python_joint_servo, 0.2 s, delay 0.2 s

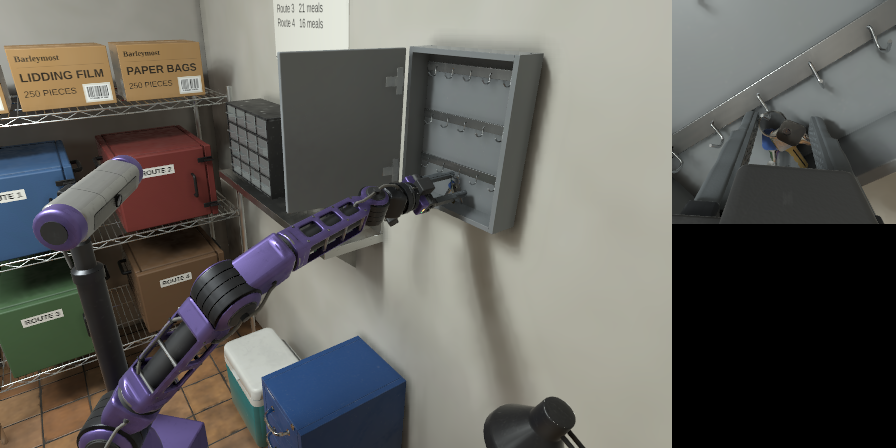R joints -12 36 54 61 -97 14 104, 611 530 1364, 71 70 -1, 56 -57 -60, 44. Torso joints 47. Camera 555 -507 1731, -20 88 -42, 98 21 -1
arm.servo_j([-0.207, 0.630, 0.945, 1.073, -1.686, 0.239, 1.822])
arm.gripper.move(0.044)
torso.move(0.047)

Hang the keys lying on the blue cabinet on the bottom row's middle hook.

arm.gripper.move(0.062)
